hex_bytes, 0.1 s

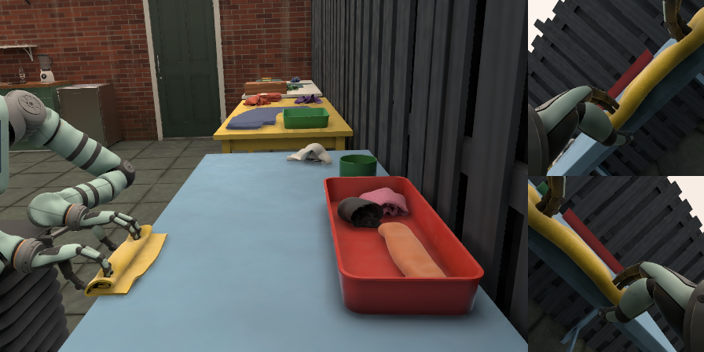R -344 418 732, 61 79 -3, 79 -61 -3, 45, tips 13 12 104, 18 69 105, 4 69 105. L -338 420 901, 61 79 -3, -79 61 4, 44, tips 12 -12 105, 18 -68 105, 4 -69 105. Base. Camera 425, -1 29 96, 100 4 0

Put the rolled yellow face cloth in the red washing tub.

8008008008008008007CB8008008007FA7F48008027F1802800800800800800800782800800800800800800800800800800800800
